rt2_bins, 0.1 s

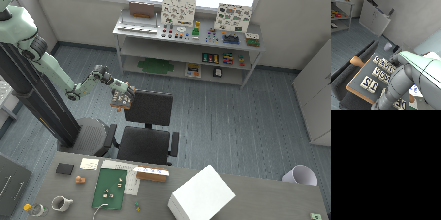R 543 42 333, 0 0 -100, 100 0 0, 115, tips 19 -21 143, 27 131 145, 5 131 147, -16 131 144. Base. Camera 917 -796 1500, -4 55 -84, 99 15 5

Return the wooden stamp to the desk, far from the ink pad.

0 128 128 128 128 128 128 0 128 128 128 128 128 128 128 128 128 128 128 128 125 128 139
